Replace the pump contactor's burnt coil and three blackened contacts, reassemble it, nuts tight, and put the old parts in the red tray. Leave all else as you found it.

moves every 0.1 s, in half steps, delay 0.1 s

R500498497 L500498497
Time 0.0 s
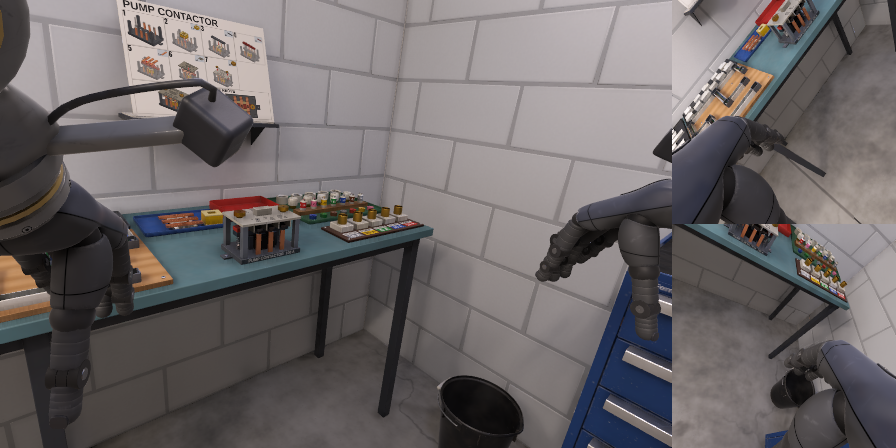C518 R569544342500600500474500596096t515488623i521606624m504606625r487607622l472604602e626541281 L457547312500600500526500404096t515512623i521394624m504394625r487393622l472396602e420538236

hold
Li501500500r500511501l500502501
Li502500500m501500500r500542494l502524507
Li502500500m502500500r502563467l506554496
Lr503551448l507561468
Ll505539455
Ll501511465
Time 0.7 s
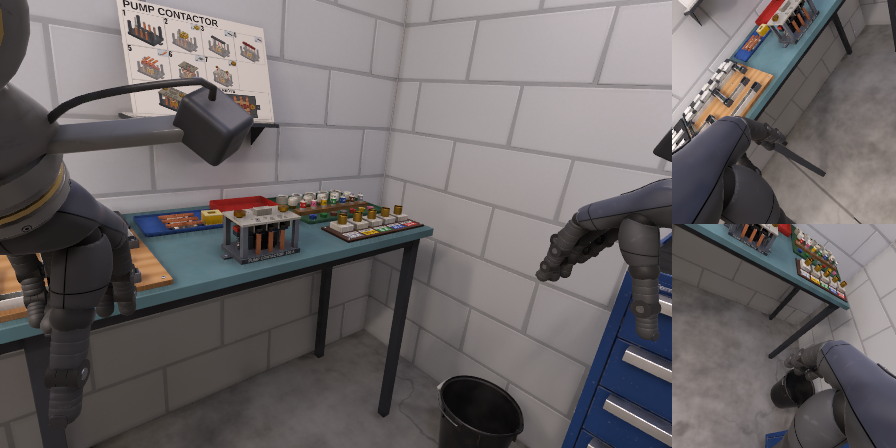C518 R569544342500600500474500597096t515488623i521606624m504606625r487607622l472604602e626541281 L457547312500600500526500404096t515512623i523394624m506394625r490460581l478459587e420538236

Ll500499484
Lr500499495l500499494
Ll501500497
Ri501500500r500489501l500498501
Ri502500500m501500500r500458494l502476507
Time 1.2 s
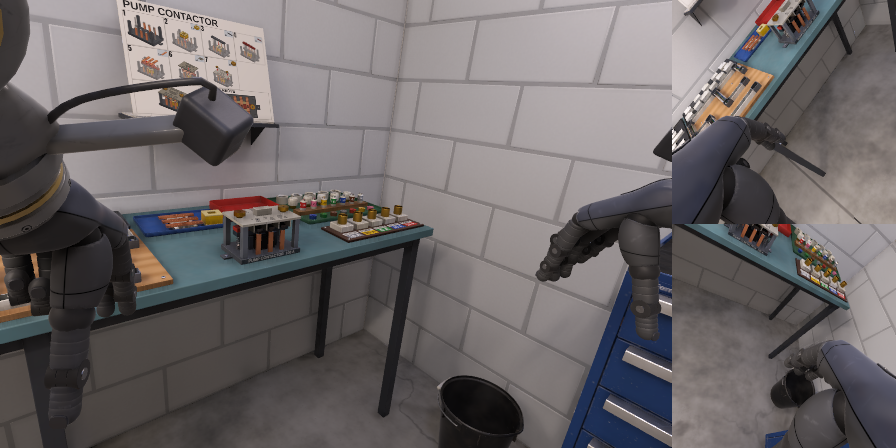C518 R569544342500600500474500597096t515488623i521606624m504606625r487606622l472604602e626541281 L457547312500600500526500404096t515512623i523394624m506394625r490460567l479461560e420538236

Ri502500500m502500500r502437467l506446496
Rm502500500r503449447l507439468
Rr502477457l505461455
Rl501489465
Rr500500496l500500486
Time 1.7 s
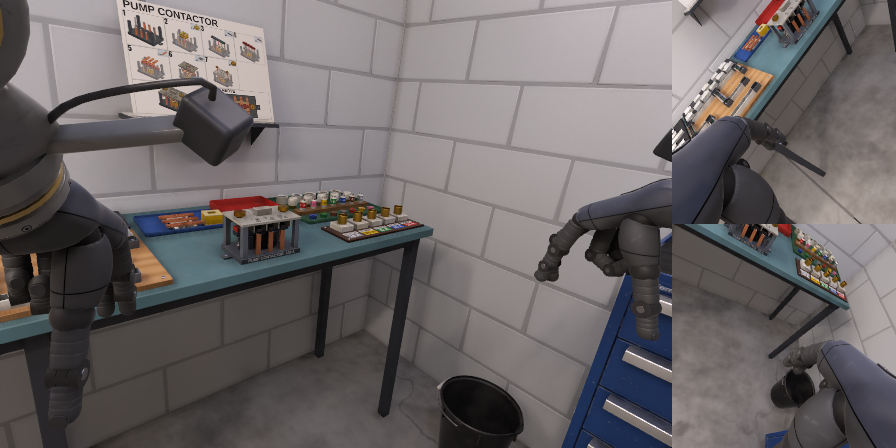C518 R569544342500600500474500597096t515488623i523606624m506606625r490540572l479537570e626541281 L457547312500600500526500404096t515512623i523394624m506394625r490460566l479461560e420538236

Rt500501500i501498501m500499500r500501495l500501494 Lt500499500i501502501m500501500
R497498484t500509501i500488501m500491500l501501496 L501498480500506500500t500491501i501512501m500509500
R493496461t500511501i500486501m500488500 L503494455500518500500t500488501i500514501m500512500
R490494437t500514501i500488500m500488500r500500499 L505488429500528500500t500486501i500512500m500512500
R487492418t500512500i500490499m500488500e524494485 L506486410500534500500t500489500i500510499m500512500
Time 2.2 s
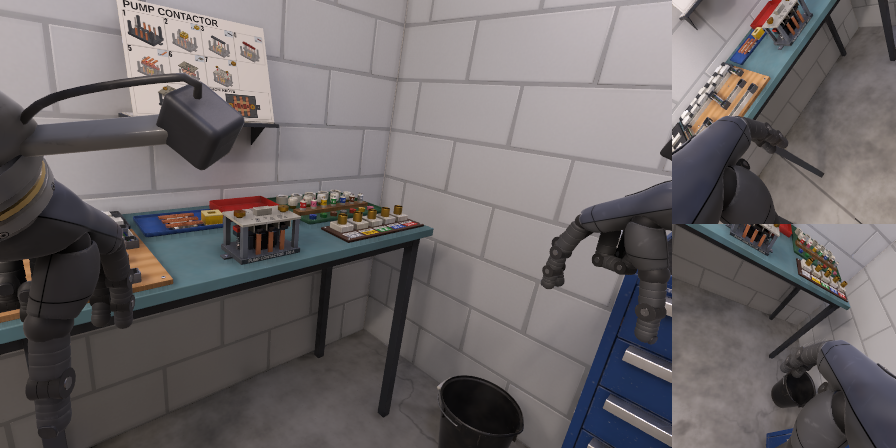C518 R569544338500600500474500596086t515495624i523594626m506598625r490541567l479539560e626542280 L457547308500600500520500402086t515505624i524406626m506402625r490460566l479461560e419539233

R485492410t500513500i500489500m500488500e541466480 L508486403500538500500t500491500i500511500m500512500
R485492407t500513500i500488500m500488500e548446479 L510486401500540500500t500489500i500512500m500512500e475506429
R487492408t500513500i500488500m500488500e547434478 L508486403500540500500t500488500i500513500m500512500e474496422
R486494411t500510500i500494500m500488500e544426478 L508486403499540498500t500489500i500507500m500512500e476490415
R488494423t500503500i500495500m500495500e534428478 L508488414499536498500t500491500i500505500m500505500e484492427
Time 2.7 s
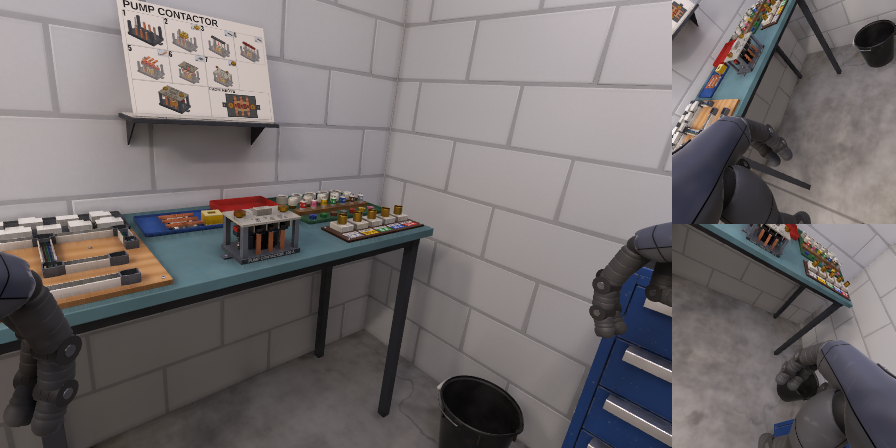C518 R564542313500600501474499597044t515517624i523575625m506578625r490540566l479539560e639528273 L459543280499600501482501402047t515485624i524425625m506422625r490460566l479461560e412542210

R490496440t500502500i500497500m500495500e522442483 L506490431499528498500t500498500i500503500m500504500e490494440
R494498463t500503500e512462490 L505494456499518498500t500497500e496494461
Rt500509498i500496499m500494498r500500499l500500499 L503496482t500497499m500503499l500500499
R500500497t500502500i500499500m500499500r500499500l500499500 Lt501488498i499506499m500507498r500500497l500500498
Rt501508498i500495499m500496499r500500499l500500499 Lt500496500i500502500m500502500r500500499l500500499
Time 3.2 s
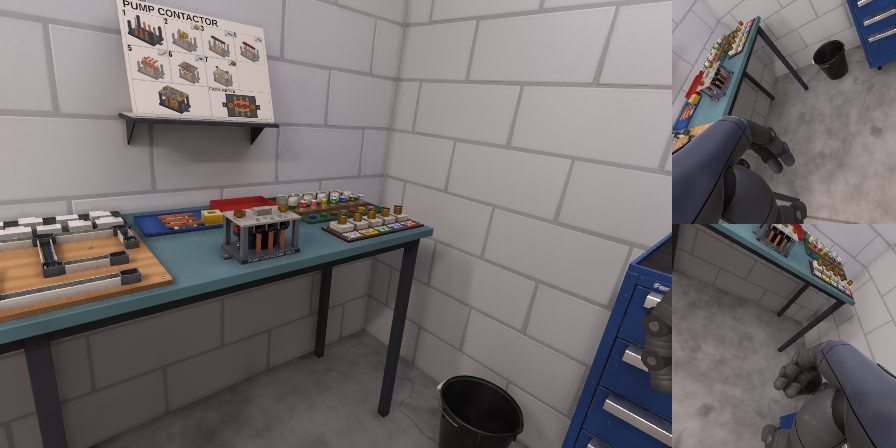C518 R562541302500600500474500597030t515525624i523570625m506569624r490540566l479539559e642520270 L460541267500600501465501407034t515478624i524429625m506429625r490460566l479461559e410541201

Rt500497501i500501501m500502501r500500501l500500501 Lt500502501i500499500m501499501l500500501
Lr500500501l500500501
hold
R500496494i500501500 L499498496i500499500m500499500
Rr500500499
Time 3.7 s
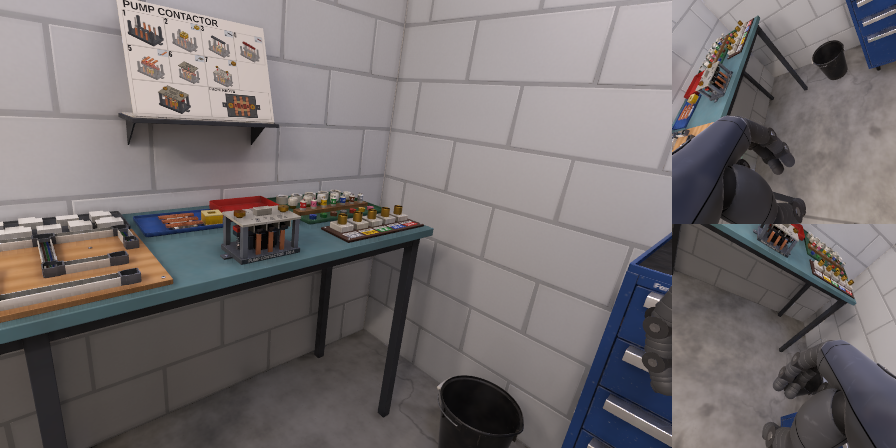C518 R562541302500600500474500597033t515523624i523571626m506571625r490540567l478539560e642520271 L460541267500600500465500406033t515477625i524429625m507429625r490460566l479461559e410541201

hold
hold
hold
B502499501
B506498502
B511496503
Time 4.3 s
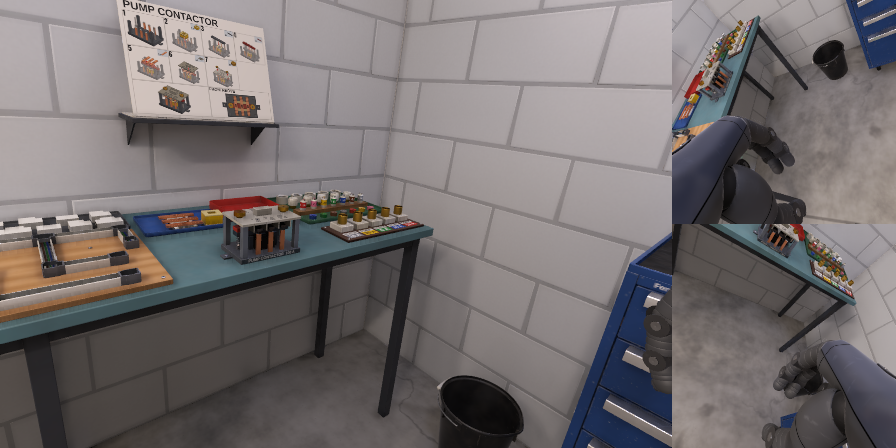C518 R562541302500600500473500596034t515522625i523571626m506571625r490540566l478539560e642520272 L460541268500600500465501406034t515478625i524429625m507429625r490460566l479461559e410541202

L501500502 B516494504
B520493505
B524492506
B528490508
B531488509
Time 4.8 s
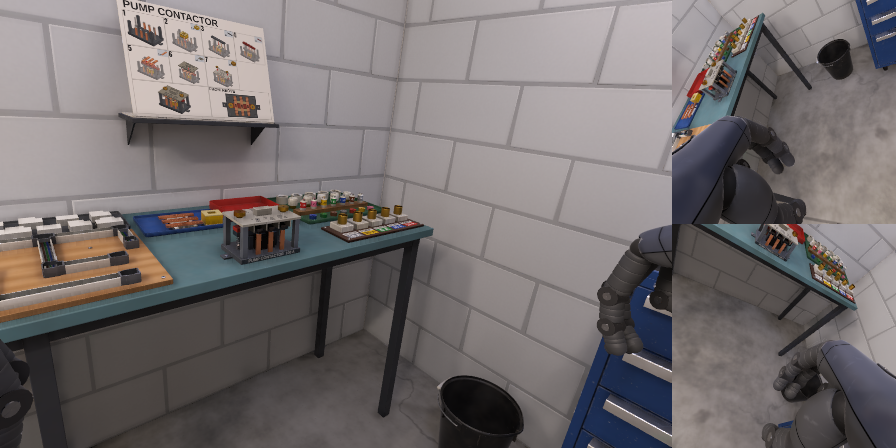C518 R560541315500600500471500596034t515522625i523571626m506571625r490540566l478539560e641520287 L459541279500600500467500406034t515478625i524429625m507429625r490460566l479461559e411541212

B535487510
B539487511
B542485512
L500500500 B545484512
B549483513
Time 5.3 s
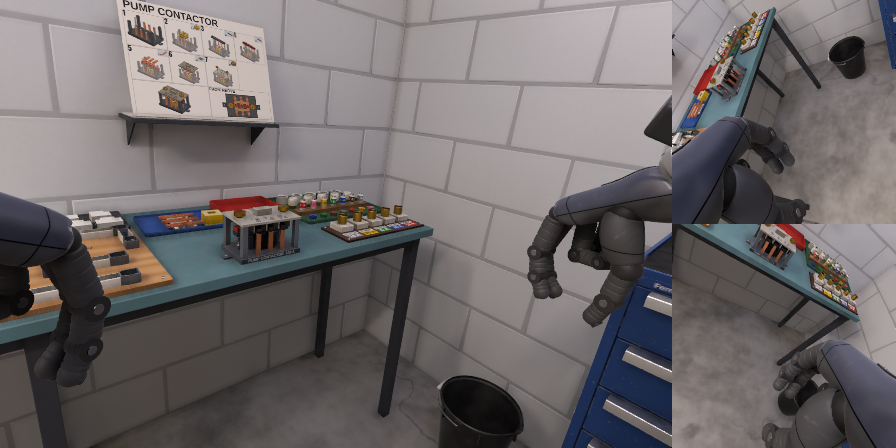C518 R557541339500600500467500595034t515522625i523571626m506571625r490540566l478539560e638520314 L457541298500600500471500404034t515478625i524429625m507429625r490460566l479461559e412541229

B552482514
B554481515
B556481516
B558480516
B560479516
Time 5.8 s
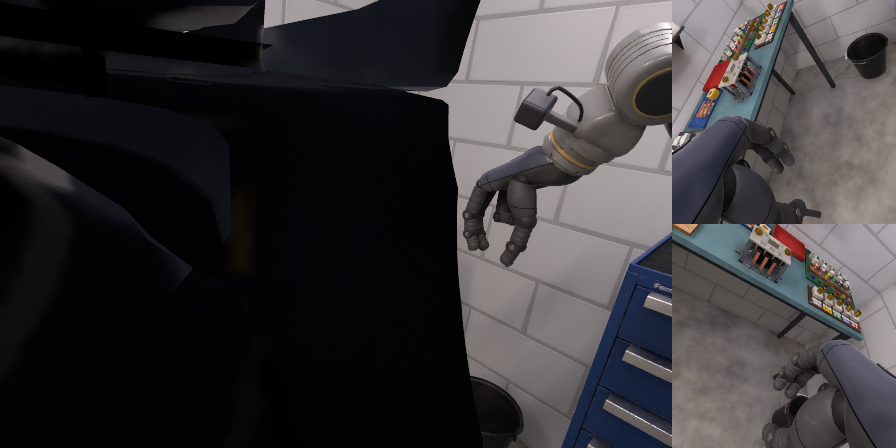C518 R550541372500600500462500592034t515522625i523571626m506571625r490540566l478539560e633520352 L453541326500600500477500403034t515478625i524429625m507429625r490460566l479461559e412541254

B562478517
B563478518
B564478518
B564478518
B565477518
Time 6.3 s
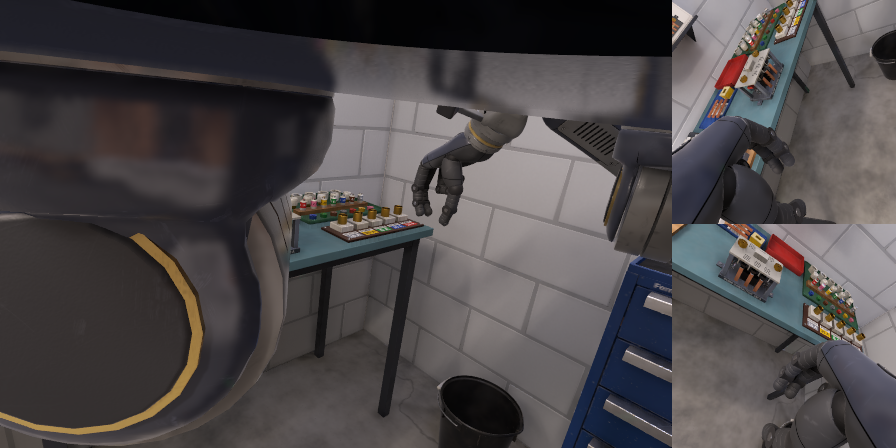C518 R540541410500600500456500590034t515522625i523571626m506571625r490540566l478539560e624520395 L446541357500600500483500401034t515478625i524429625m507429625r490460566l479461559e410541282

B565477518
B565477518
B565478517
B564478517
B563478517
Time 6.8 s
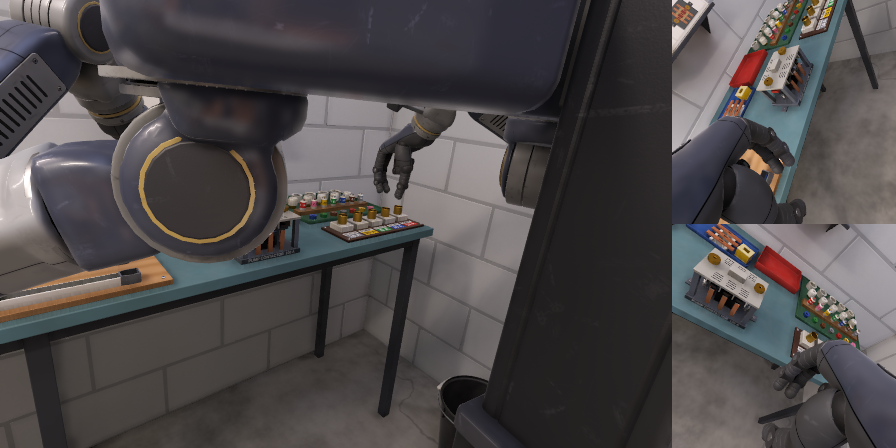C518 R527541447500600500450500587034t515522625i523571626m506571625r490540566l478539560e612520438 L437541388500600500490500401034t515478625i524429625m507429625r490460566l479461559e406541311

B561479517
B559479517
B558480516
B556481516
B553481515
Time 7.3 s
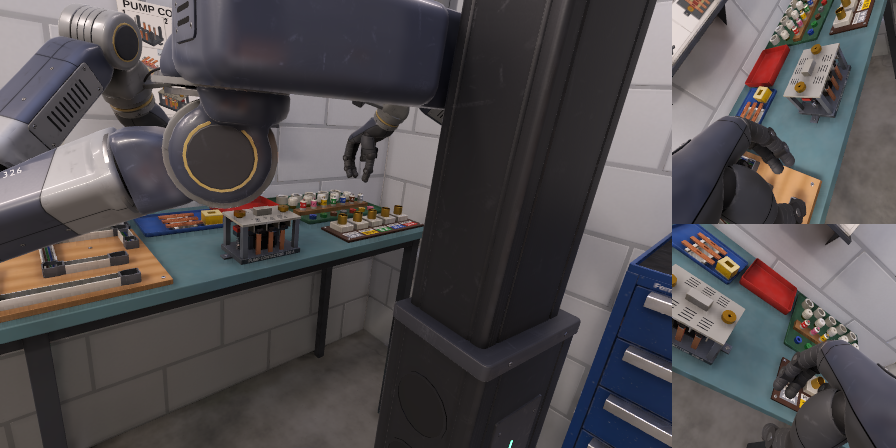C518 R513541480500600500444500583034t515522625i523571626m506571625r490540566l478539560e598520477 L427541416500600500496500400034t515478625i524429625m507429625r490460566l479461559e400541337

B550482514
B548483513
B545484512
B541485511
B538487511
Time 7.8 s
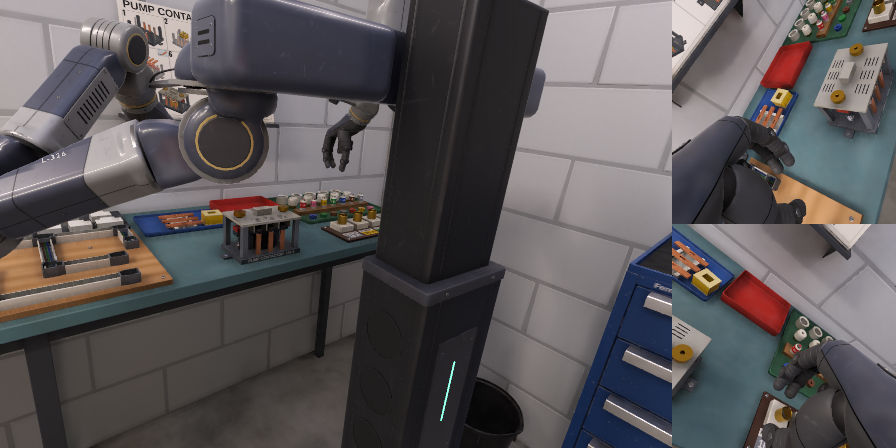C518 R501541504500600500441500581034t515522625i523571626m506571625r490540566l478539560e588520501 L418541435500600500501500400034t515478625i524429625m507429625r490460566l479461559e396541354

B535488510
B531489508
B526490507
B522492506
B518494505
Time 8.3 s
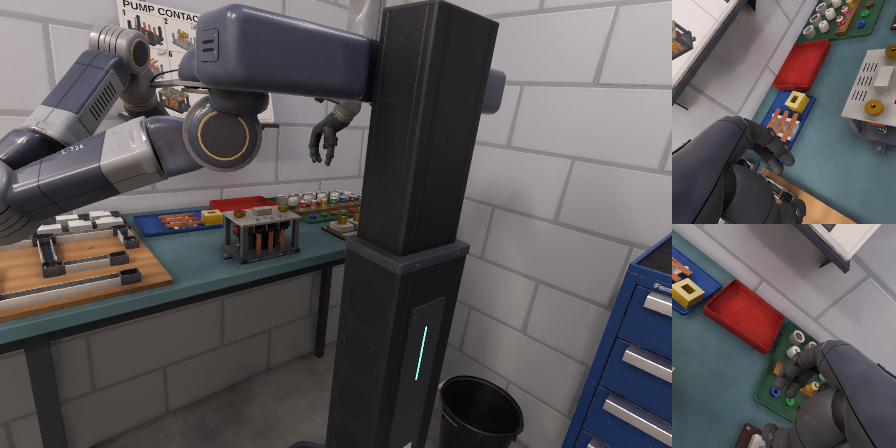C518 R491541522500600500438500578034t515522625i523571626m506571625r490540566l478539560e577520525 L411541451500600500504500400034t515478625i524429625m507429625r490460566l479461559e391541370

B514495504
B510496503
B506498502
hold
hold
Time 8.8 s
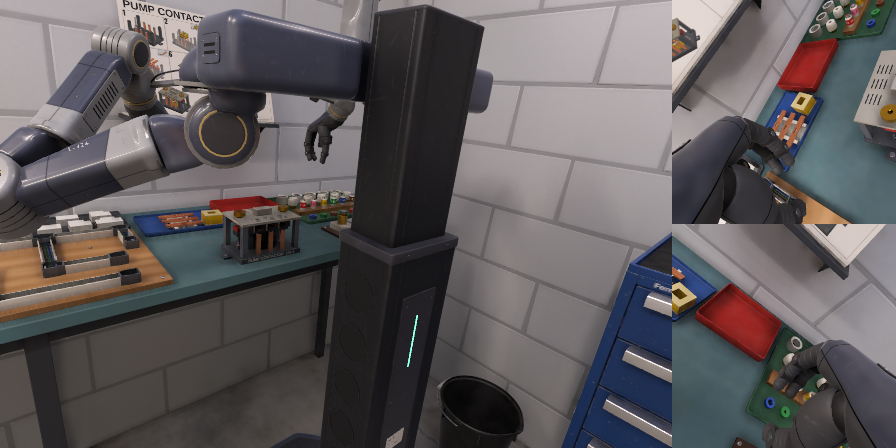C518 R489541527500600500437500578034t515522625i523571626m506571625r490540566l478539560e574520530 L409541454500600500505500400034t515478625i524429625m507429625r490460566l479461559e390541373

hold
hold
hold
hold
R502506499e500506500 L502506499e500506500
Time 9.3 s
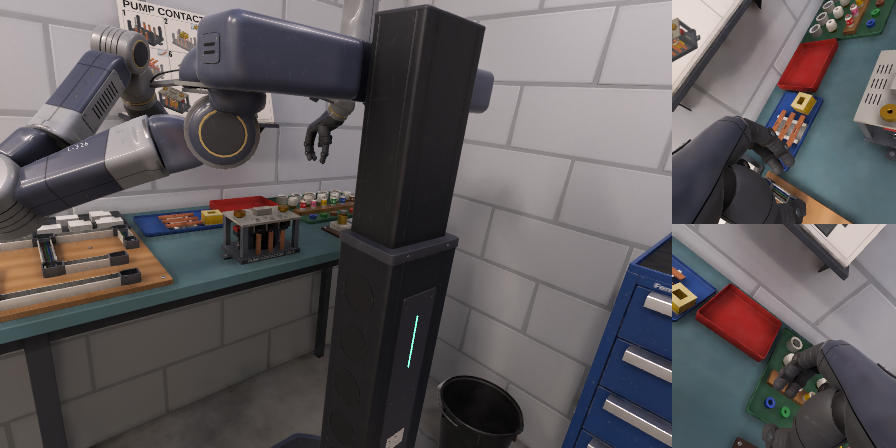C518 R488541526500600500437500578034t515522625i523571626m506571625r490540566l478539560e574520530 L409541454500600500505500400034t515478625i524429625m507429625r490460566l479461559e390541373

R503516497e500516500 L502516496e500516500
R503520497e498522501 L502520496e498522501
R502512499 L502512499
hold
hold
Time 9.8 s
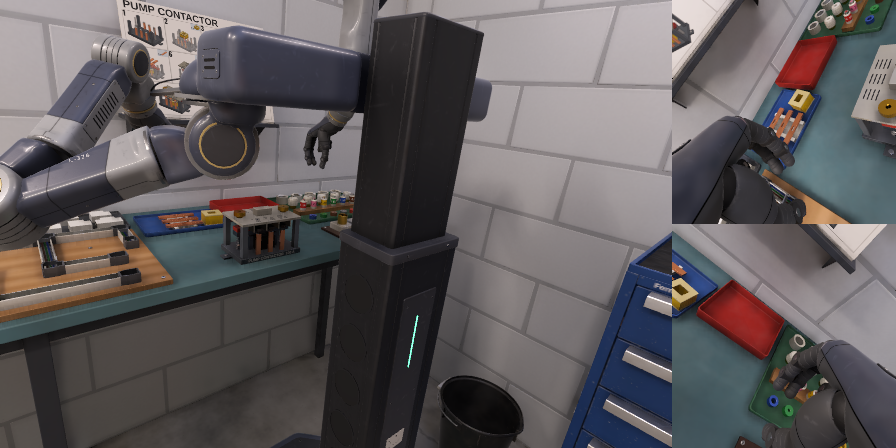C518 R489544526500600500437500578034t515522625i523571626m506571625r490540566l478539560e574523530 L409544454500600500505500400034t515478625i524429625m507429625r490460566l479461559e390545373

hold
hold
R500500494 L502500499500502500500
R499504472e493484504 L506500498500510500500
R497508444e491454505 L511502498500522500500
R493512422e473446515 L514502498500530500500
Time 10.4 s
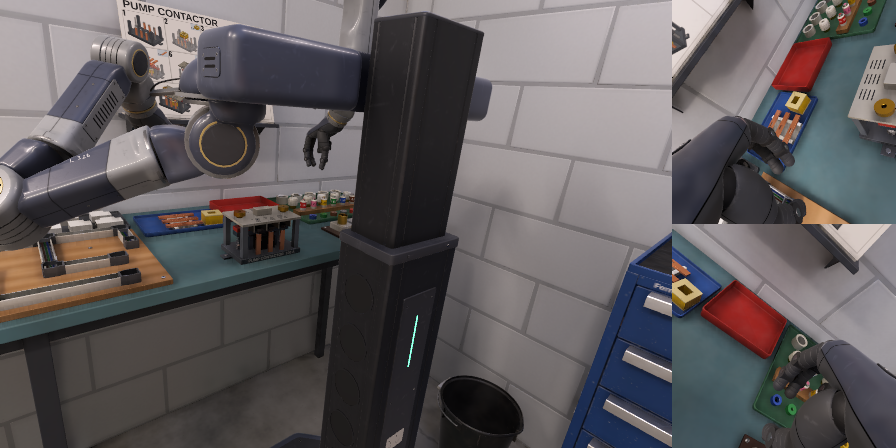C518 R488545520500600500437500578034t515522625i523571626m506571625r490540566l478539560e573519531 L410545454500600500497500400034t515478625i524429625m507429625r490460566l479461559e390546374

R488516407e446438523 L516502497500536500500
R477522406e404446533 L517502498500538500500
R465526411e364462536 L516502500500538500500
R453532422e351458521 L516502500500538500500e496490501
R445534431e355458504 L517502498500538500500e495484497
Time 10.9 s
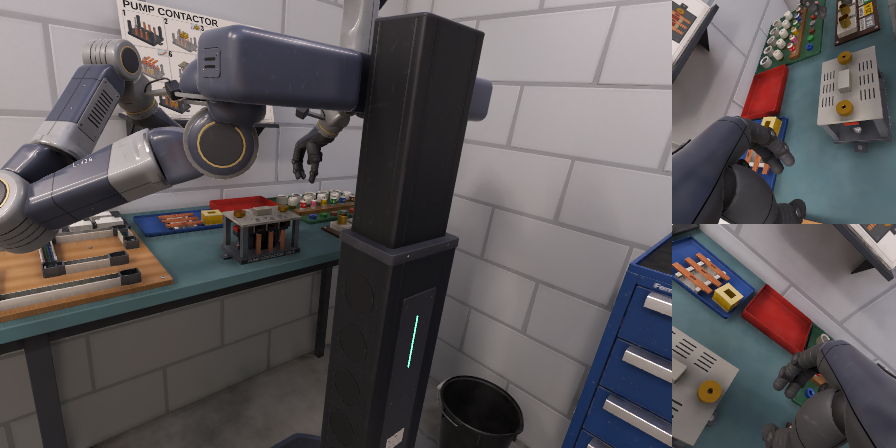C518 R480552497500600500437500578034t515522625i523571626m506571625r490540566l478539560e544504538 L414546454500600500462500407034t515478625i524429625m507429625r490460566l479461559e389547377

R450528445 L519502497500538500500e494492508
R462522462 L520502499500538500500e493500517
R481512482 L520502501500538500500e491486508
R498504494 L520502501500538500500e491480508
L520500499500538500500e492490518
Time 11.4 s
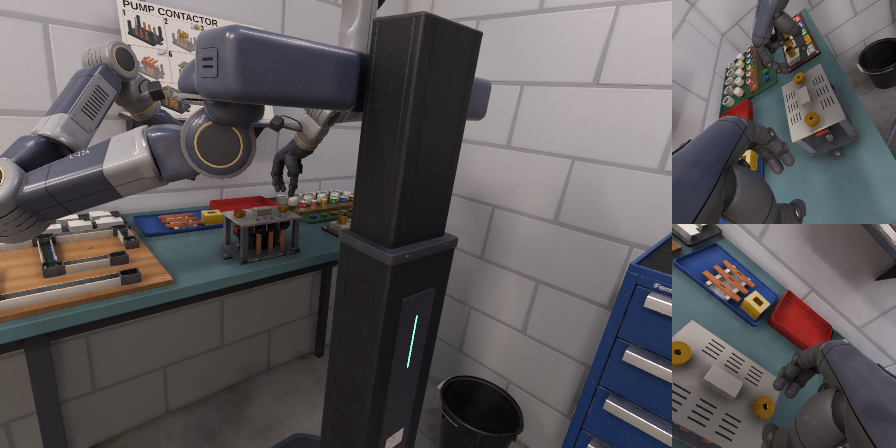C518 R471557489500600500437500578034t515522625i523571626m506571625r490540566l478539560e524501536 L418546454500600500432500427034t515478625i524429625m507429625r490460566l479461559e387543379

R504500499500498500500 L520500499500538500500e489486515
L518502500500538500500e488476513
R502498499 L518502500500536500500e489480518
L518502500500538500500e489474518
L517502498500538500500e490474522
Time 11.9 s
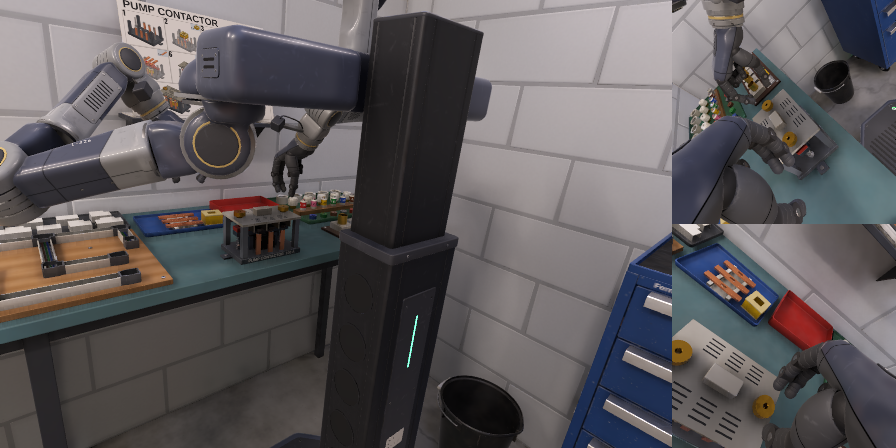C518 R471557489500600500437500577034t515522625i523571626m506571625r490540566l478539560e524501536 L423547454500600500412500453034t515478625i524429625m507429625r490460566l479461559e385539383

L518502500500538500500e490476525
L520502499500538500500e490470525
L518502500500538500500e491474529
L520504501500536500500e491474526
L522506507500536500500e492470536
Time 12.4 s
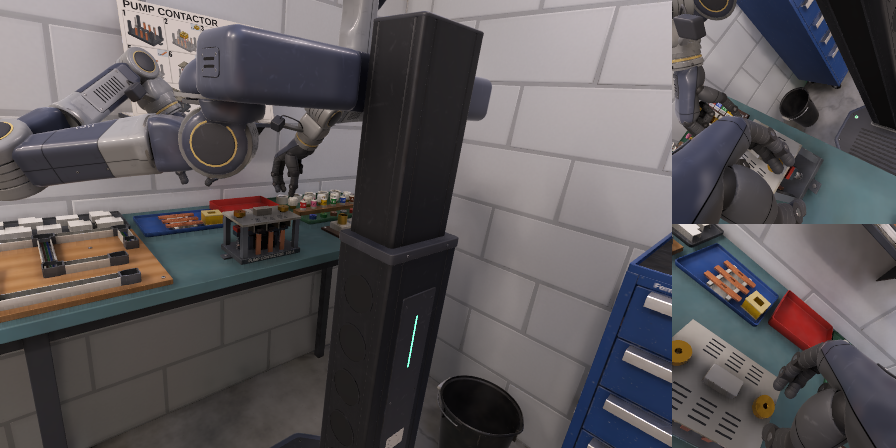C518 R471557489500600500437500577034t515522625i523571626m506571625r490540566l478539560e524501536 L428548454500600500400500491034t515478625i524429625m507429625r490460566l479461559e382530390

L525508510500538500500e494480548
L526512515500538500500e496484554
L527514519500538500500e496474551
L528514520500538500500e500478558
L528516520500538500500e503490561
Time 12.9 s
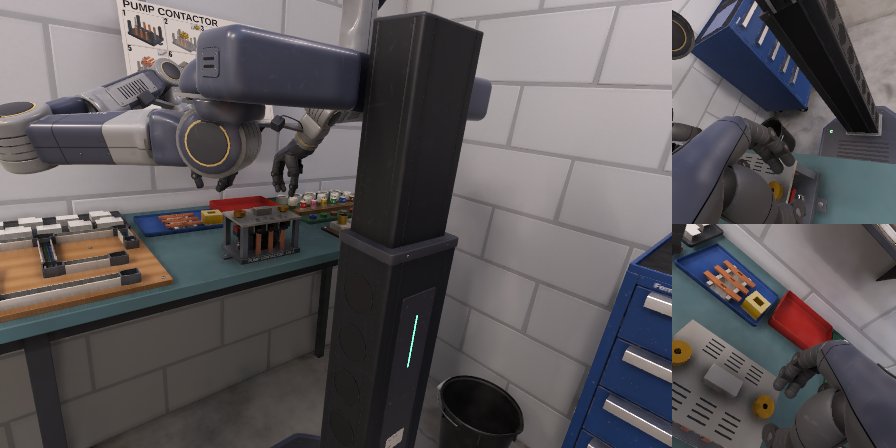C518 R471557489500600500437500577034t515522625i523571626m506571625r490540566l478539560e524501536 L434551458500600500403500524034t515478625i524429625m507429625r490460566l479461559e381525401

L528516520500538500500e507476563
L530514522500536500500e510474563
L530514522501536502500e511480562
L528516520501536502500e516476561
L524512516500532500500e515480551
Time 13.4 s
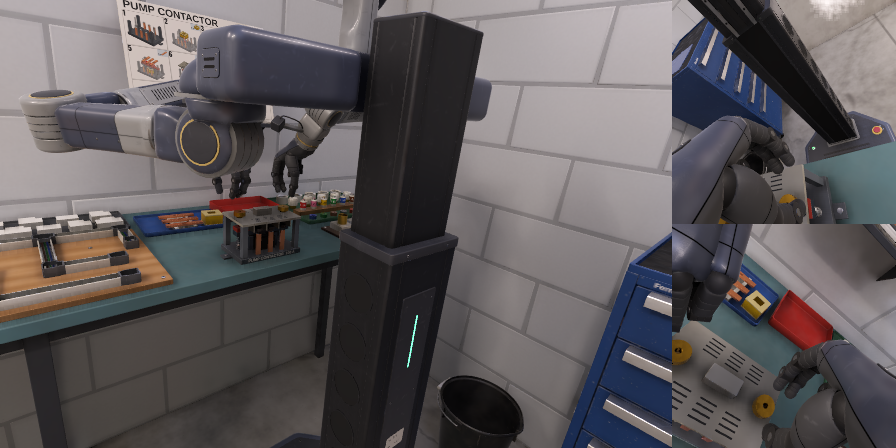C518 R471557489500600500437500577034t515522625i523571626m506571625r490540566l478539560e524501536 L441556464500600500417500556034t515478625i524429625m507429625r490460566l479461559e383520418

L518508511502524499500e512494535
L510506505502512499500e508502522
hold
hold
hold
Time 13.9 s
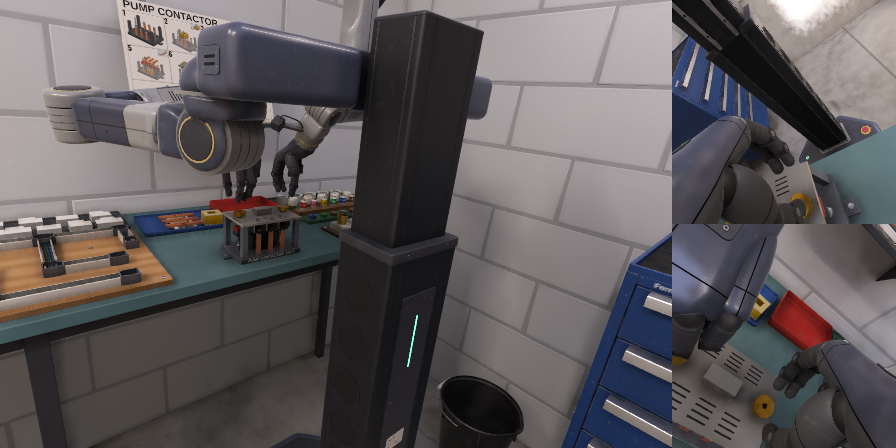C518 R471557489500600500437500577034t515522625i523571626m506571625r490540566l478539560e524500537 L444557467500600500426500568034t515478625i524429625m507429625r490460566l479461559e386517426

R498514504 L504512507
R495530510 L506526519
R493536514 L507534523
R493534514 L506534522
R497534505 L505534512e506510513
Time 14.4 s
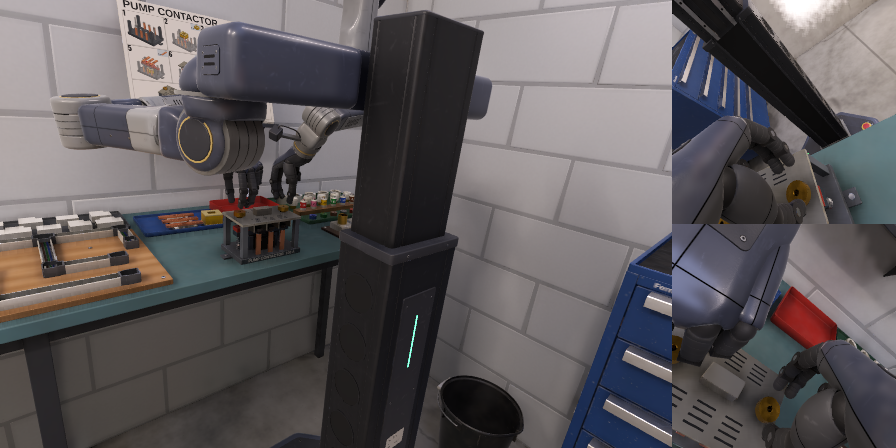C518 R470565492501600500437501577034t515522625i523571626m506571625r490540566l478539560e525504538 L445564471500600500426500568034t515478625i524429625m507429625r490460566l479461559e387521430

R500532500e500516503 L503532503
R502518496 L502518499
R502504496 L500504497
hold
hold
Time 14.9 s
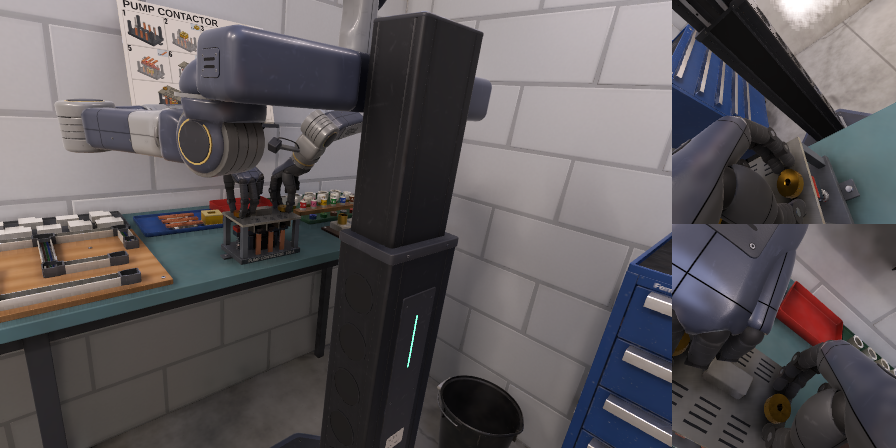C518 R470569492500600500437500577034t515522625i523571626m506571625r490540566l478539560e525507538 L445569472500600500426500568034t515478625i524429625m507429625r490460566l479461559e387522430

hold
hold
R500500500
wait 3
L502502499498500501500
R502502496500500503500t500505500i500495500m500496500 L502504499t500495500i500504500m500504500
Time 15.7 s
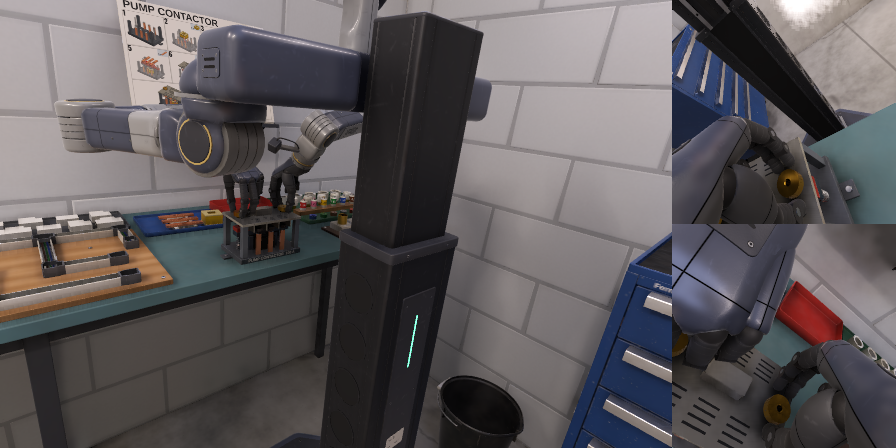C518 R470569492500600500437500577034t515522625i523571626m506571625r490540566l478539560e525507538 L445569472500600500426500567034t515478625i524429625m507429625r490460566l479461559e387522430

Rt500506500i500494500m500495500 Lt500494500m500505500
R502500499i500494500m500495500 Lt500494500i500504500m500505500
Rt500501500i500494500m500495500 Lt500495500i500504500m500505500
Ri500494500m500495500 Lt500495500i500504500m499500500
Ri500499500m500495500 Lt500500499i500505500
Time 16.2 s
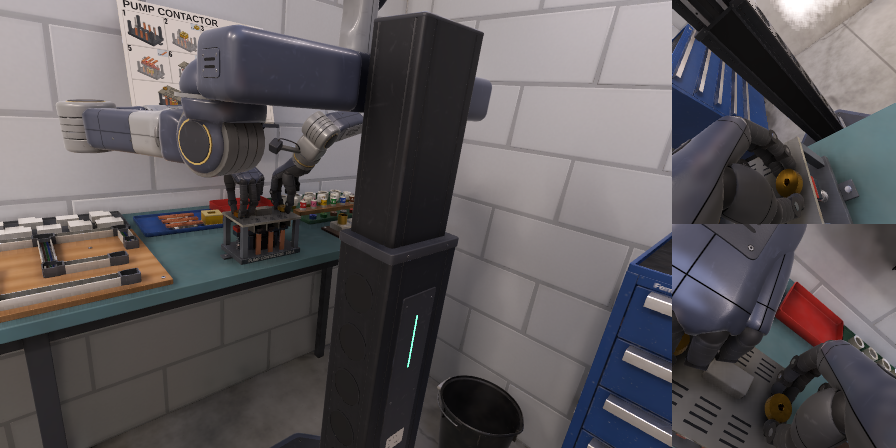C518 R470570492499600500437500577023t515526625i524564626m506565626r490540566l478539560e525507538 L445569472500600499426500568023t515472625i524434625m507433626r490460566l479461559e388522430

Rt500508498i500496499m500498499l500500499 Lt500493498i500502499m500504498
Rt502521494i499491496m500494496r500500498l501500497 Lt501482494i499507497m500511496r500500498l500499498
Rt503531489i498485495m500488494r500500497 Lt502476492i498510496m500513495r500500497l501500497
Rt503532488i497484494m500486494r500500497 Lm500511496l501500497
R502498499500492500500m499486494r500500497l501500497 L502498499500492500500i498510497r500500497l501499497
R502498499500458500500r500500497 L502498499500456500500t502477492m500511496r500500497l501500498
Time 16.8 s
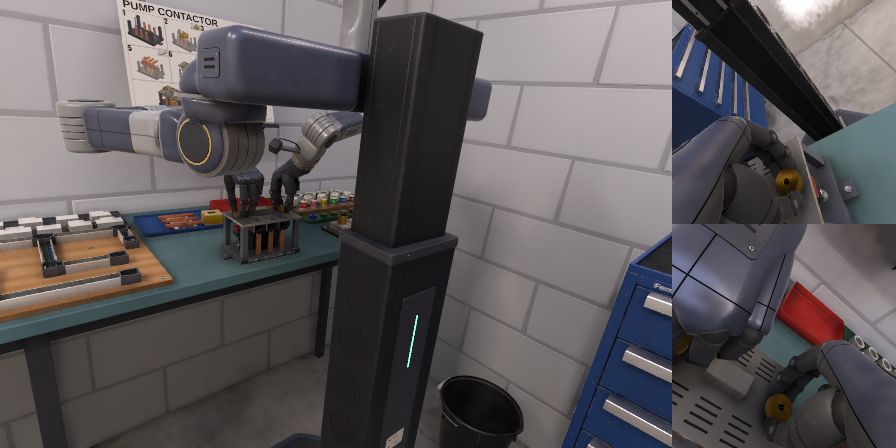C518 R470570492499600500436500577019t516528624i524562625m507563625r490540563l479539557e526507538 L445569472500600499426500567020t516470624i524435625m506435625r490460563l479461557e387522430

R502500499500422500500t502529489m499487494r500500497e636502507 L503500497500420500500t502476492i499511497m499512496l500500498e473508426
R502498499500412500500t501531488m500487494r500500497l500500498 L503498497501412502500t504475491i498512497m499513495r500500497l500500498
R503498500501418502500l500500498e625494482 L502498499501422502500t504474490l500500498e479500423
R503500500501424502500t500530488r500501497l500501498 L500500500502428499500t504473489i498512496r500499497l500499498
R503500500501428502500 L500500500502430499500m500513495e491490431
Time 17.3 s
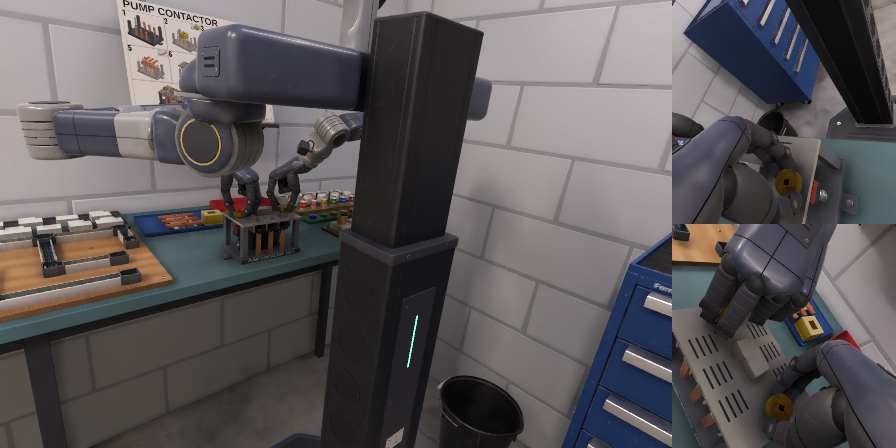C518 R470570491500600500402500520018t517529624i524562625m506563625r490540559l479539553e557506536 L445569472499600499400499505019t515469624i524436625m506435625r491460559l479460553e381523409

R501498502498430501500e549510486 L500500500500430500500t503472489i498513495m500514494r499499498l500499499
R501498502498430501500r500501499l500501499 L501500502500432500500i498514495r499499499l500499499
R500498503500428503500e508562503 L501500502501430502500t504471488m499515494
R498498501500424503500e487608509 L500498500501424502500t504470488r500498499l500499499
R498498501500420503500t500530488r499501499l500501499e464606510 L500500500500422500500
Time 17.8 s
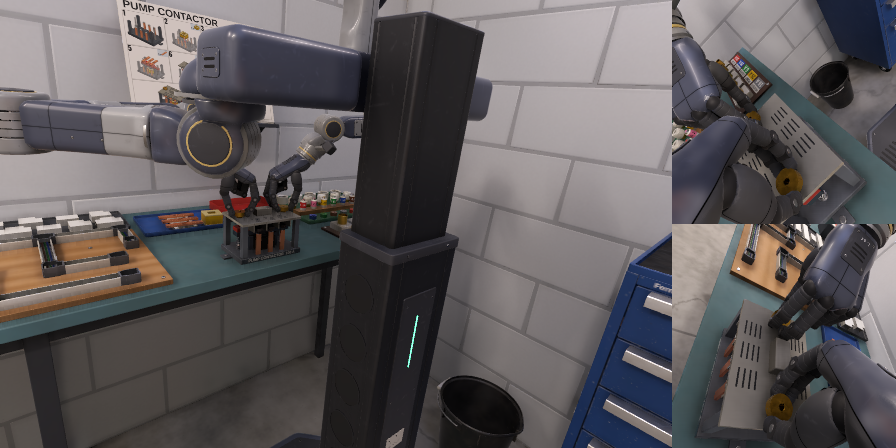C518 R470570491500600500410500455018t517529624i524562625m506563625r490541557l478541552e563519535 L446569471500600500418499442019t515469624i525436625m506435625r490458557l478459551e381514393

R498498501498422501500 L501500502500424500500e507452481
R498498501500426500500 L500500500500428500500e503496500
R498498501501430502500 L500500500500430500500e493534514
R498498501501446502500t499516495i499492497m500493497 L498500501500444500500t501484495i498507498m500507497e493538522
R498498501500472500500t499500500i500499500m500499500 L498498501501472502500t500501500i500501500m500501500
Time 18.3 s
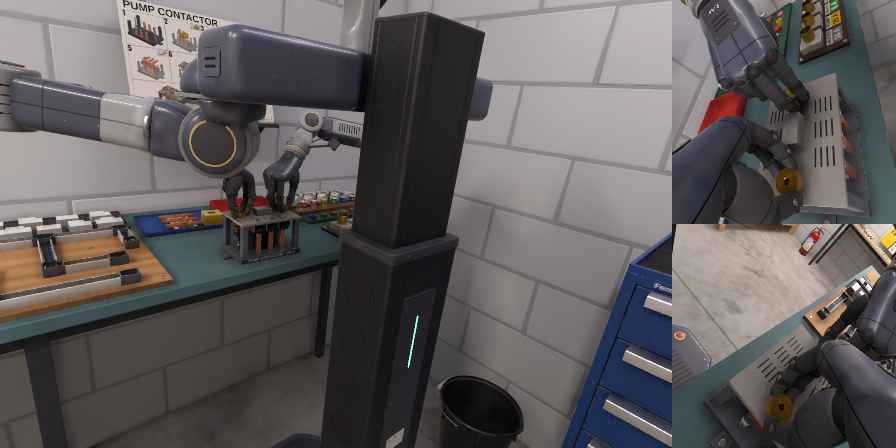C518 R470570491499600500458500409019t517529624i524562625m506563625r490542556l478542551e550529538 L446569471500600499472499404019t516469624i525436625m505436625r490457556l478458551e381513393

Rt500498500i500501500m500501500 Lt500501500i500499500m500499500
Rt500497500i499502500m500502500 Lt500502500i500497500m500497500
Rt500497500i499503500m500503500 L500500500t500502500i500496500m500496500
Rt499496500i499505500m500505500r500499502l500499501 Lt499505500i500495500m500496500r500501502l500501501
Rt499498500i500505499m500506500r500499506l501497503 Li499497500r500503503l501503503
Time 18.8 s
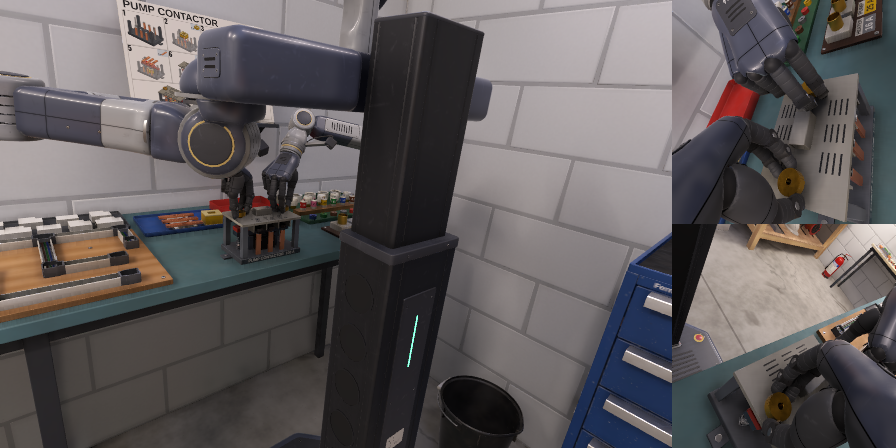C518 R470570492500600500465500406026t517525624i524567626m506566625r490542556l478542551e548529538 L445569472499600500479500402027t516473625i525432625m505432625r490457556l478458551e381514394

Rt499499500i500503499m500506500r500500505l500499504 Li499499500m501499500r500502506l501502505
Rt499500500i500501500m500506501r500500503l500499503 Lt499500500r500501504l500501503
R500498494i500499500m500506501r500500502l500501504 Ll500500502
Rm501506501r500500502l501499504 Lr500500502l500500502
Rm501507501r500500502l501499504
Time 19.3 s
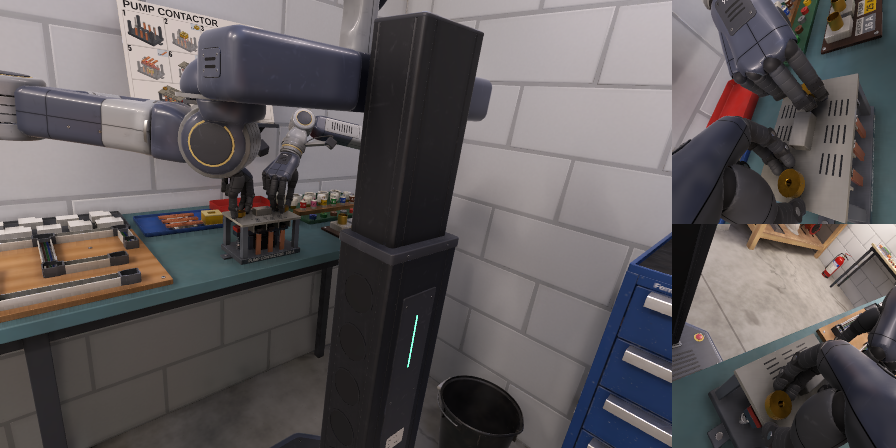C518 R470570492500600500465500406031t516523624i524570625m506568624r490541562l478540556e549529538 L446569472499600499479499402031t515476625i524430625m506430625r490459562l478461556e381514394

R500500494500518500500r500500502 L500500497500516500500r500500502e501494489
R500500494500546500500m500507501r500500502 L500500497499546498500r500500502l501500502
R499500496500568500500m499507502r500500502 L500500497499566498500r500500502
R495500497500576500500e553476488 L499498498502574499500r500500502e497556500
R493500498500580500500m498508502r500499501e549444489 L497498500502580499500l500500501e497576518
